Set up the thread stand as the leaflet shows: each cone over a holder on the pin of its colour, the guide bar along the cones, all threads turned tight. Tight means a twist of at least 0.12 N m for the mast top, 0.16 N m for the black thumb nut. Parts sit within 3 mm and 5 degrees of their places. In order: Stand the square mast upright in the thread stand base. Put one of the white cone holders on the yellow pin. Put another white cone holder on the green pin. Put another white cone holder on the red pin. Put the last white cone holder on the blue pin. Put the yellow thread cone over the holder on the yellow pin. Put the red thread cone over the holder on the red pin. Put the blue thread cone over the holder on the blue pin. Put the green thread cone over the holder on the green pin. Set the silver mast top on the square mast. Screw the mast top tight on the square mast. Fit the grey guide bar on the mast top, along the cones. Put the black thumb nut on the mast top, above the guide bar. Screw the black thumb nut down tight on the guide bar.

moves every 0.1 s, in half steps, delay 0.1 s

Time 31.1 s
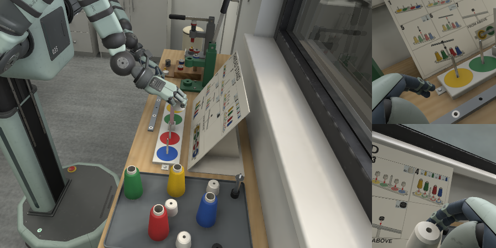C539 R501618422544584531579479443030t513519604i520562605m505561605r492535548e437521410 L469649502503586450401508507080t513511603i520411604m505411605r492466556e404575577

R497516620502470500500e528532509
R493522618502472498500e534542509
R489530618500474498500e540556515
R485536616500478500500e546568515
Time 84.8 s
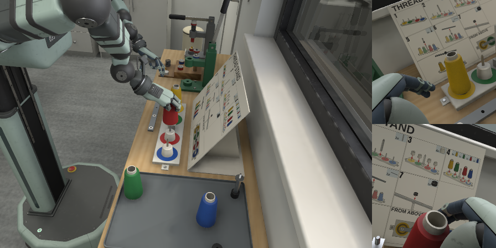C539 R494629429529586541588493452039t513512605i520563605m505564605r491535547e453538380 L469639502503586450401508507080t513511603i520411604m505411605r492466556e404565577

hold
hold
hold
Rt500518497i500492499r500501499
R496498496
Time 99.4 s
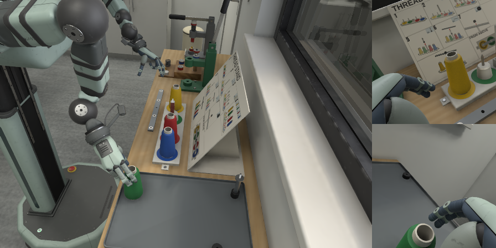C539 R469644367540591509537493408059t512503605i520575606m506575606r491533555e453543373 L469639502503586450401508507080t513511603i520411604m505411605r492466556e404565577

R502510500t500511500i500490500m500489500
Rt500511500i500490500m500489500
R498500500t500504500i500496500m500494500
Rt500498500i500495500m500499500
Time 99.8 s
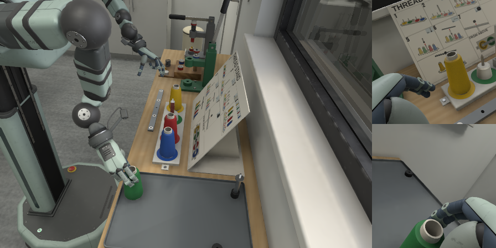C539 R470646367540591509538493408039t513513605i520565606m506565606r491533555e454546374 L469639502503586450401508507080t513511603i520411604m505411605r492466556e404565577

Rt500503499i500497499m500497498
Rt501511498i499495499m500494498r500501498
Rt501518497i499493499m499491498r500500497
Rt501519497i499493499m499492498
Ri499491499m500490498r500500498
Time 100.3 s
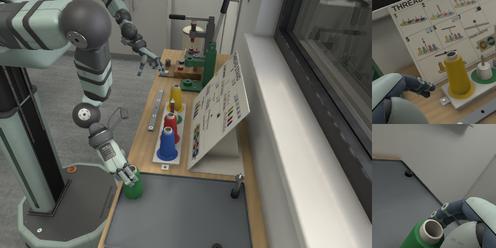C539 R470646367540591509538493408036t513514604i520563605m505563605r491534553e454546374 L469639502503586450401508507080t513511603i520411604m505411605r492466556e404565577

Ri499491498r500500498
Rr500500498
Rr500500498
R498498498t500516497i500493499m500492498r500500498
R498486500r500501498
R500470504t500513498i500494499m500493498r500501498
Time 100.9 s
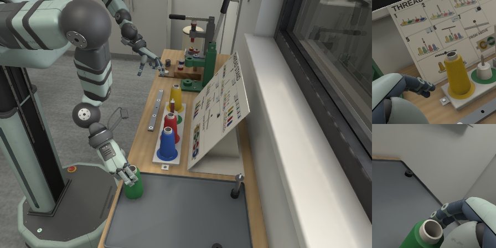C539 R470646367540591509538493408036t513514605i520562605m506563606r491534550e454546374 L469639502503586450401508507080t513511603i520411604m505411605r492466556e404565577

R504448518i499494499r500501498
R507428536t501513498
R513416560t501515498i499493499m499492498r500501499e481414562
R518414576500498500500t501517497i499492499m499491498r500501499e472408577
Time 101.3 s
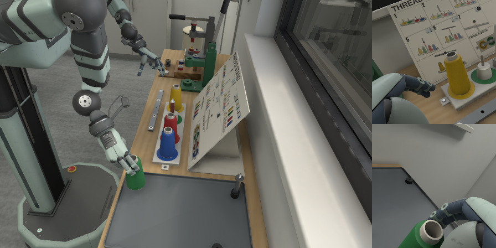C539 R472636371540591510537493407036t512513605i520563605m506563606r491535548e452536377 L469639501503586450401508507080t513511603i520411604m505411605r492466556e404565577

R522418589500492502500t502519496m499491497
R526424593500484502500
R526432595500468500500
R526442591500454498500t501518496i499491498
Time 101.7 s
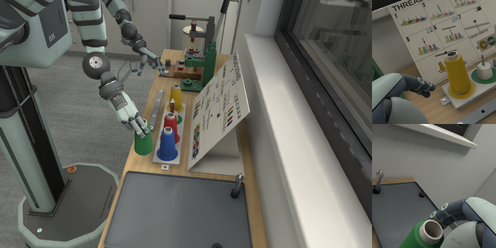C539 R477618390539591512543493410036t513514605i520563606m505563606r491536547e444518391 L469639502503586450401508507080t513511603i520411604m505411605r492466556e404565577

R524452583500444498500
R524462575500440500500
R523470565502438500500e480504412
R519476558502438498500e484520402
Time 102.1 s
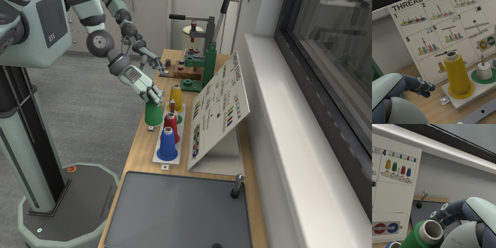C539 R482608409532591525574493433036t513514605i520562605m505562605r491536547e437510386 L469639502503586450401508507080t513511603i520411604m505411605r492466556e404565577

R519480554500440498500e488530404
R519482554500440498500
R519484556500438500500
R519486560500438498500
